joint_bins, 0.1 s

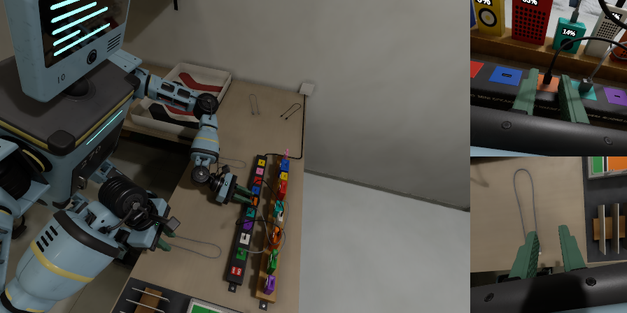R joints 114 56 -72 128 79 -95 -117, 464 -231 171, 31 3 -95, 11 -99 0, 26. L joints 101 18 -106 94 -8 -77 -74, 651 48 43, 97 0 -25, -1 -100 -1, 26. Torso joints 380. Base. Camera 640 -422 767, -10 67 -73, 97 24 9

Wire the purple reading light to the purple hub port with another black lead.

128 128 128 128 128 128 128 61 129 130 129 138 129 120 126 61 128 128 128 128
